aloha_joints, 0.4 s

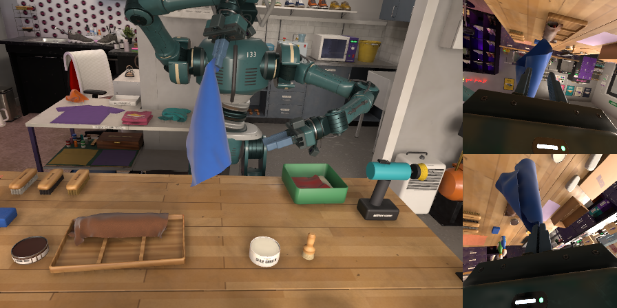R joints 129 17 -93 89 93 -100 111, 491 -64 464, 52 -19 -83, 62 76 21, 2. L joints 73 54 -80 94 145 -44 -78, 508 94 244, 12 -94 -33, 99 11 5, 32. Torso joints 496. Base. Camera 1352 -60 604, -90 5 -43, 3 100 6
[1.268, 0.937, -1.403, 1.648, 2.537, -0.768, -1.356, 0.29, 2.250, 0.304, -1.627, 1.560, 1.627, -1.738, 1.932, 0.02, 0.496, 0.000, 0.000, 0.000]

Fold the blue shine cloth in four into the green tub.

[0.981, 0.857, -1.154, 1.562, 2.634, -0.877, -1.541, 0.29, 2.314, 0.166, -1.755, 1.408, 1.698, -1.796, 2.117, 0.03, 0.497, 0.000, 0.000, 0.000]
